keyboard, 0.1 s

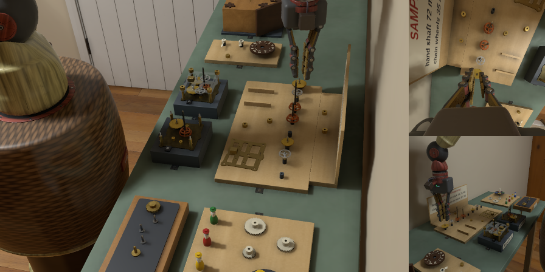R 178 676 1032, 0 100 0, -100 0 -3, 12. Camera 744, -5 64 76, 100 8 0

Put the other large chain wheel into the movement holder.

> f6
